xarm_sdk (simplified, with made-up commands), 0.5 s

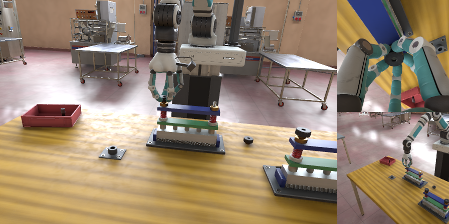R 593 -143 171, -1 0 -100, 8 -100 0, 27, tips 0 -21 146, 18 -14 145, 19 13 145, -4 20 144, -19 2 144. Camera 1343 -81 411, -93 -6 -37, -8 100 4
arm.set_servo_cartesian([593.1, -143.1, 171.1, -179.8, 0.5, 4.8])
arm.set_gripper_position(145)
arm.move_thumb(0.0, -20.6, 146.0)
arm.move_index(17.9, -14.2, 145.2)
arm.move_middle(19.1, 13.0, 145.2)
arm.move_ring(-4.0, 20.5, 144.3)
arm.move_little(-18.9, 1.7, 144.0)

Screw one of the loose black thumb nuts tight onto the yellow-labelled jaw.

arm.set_servo_cartesian([595.6, -142.7, 172.4, -180.1, 0.1, -44.9])
arm.set_gripper_position(70)
arm.move_thumb(0.0, 10.7, 123.4)
arm.move_index(-14.9, 15.6, 112.3)
arm.move_middle(-17.3, -13.9, 110.5)
arm.move_ring(4.0, -19.3, 114.1)
arm.move_little(20.8, -11.9, 114.8)
